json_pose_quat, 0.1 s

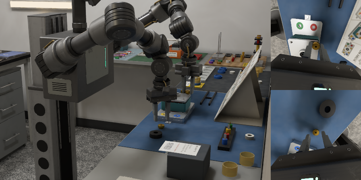R 477 -133 48, 0 0 -100, -75 -66 -1, 39. L 523 101 100, 0 0 -100, 99 -10 0, 25. Base. Camera 908 -1486 566, -36 89 -28, 93 37 0
{"right": {"position": [0.477, -0.133, 0.048], "rotation": [0.003, -0.912, 0.410, -0.001], "gripper": 0.039}, "left": {"position": [0.523, 0.101, 0.100], "rotation": [0.002, 0.742, 0.671, -0.001], "gripper": 0.025}, "base": [0.000, 0.000, 0.000]}

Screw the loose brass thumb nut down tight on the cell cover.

{"right": {"position": [0.478, -0.133, 0.048]}, "left": {"position": [0.524, 0.102, 0.099], "rotation": [-0.003, 0.894, 0.448, 0.003], "gripper": 0.021}}
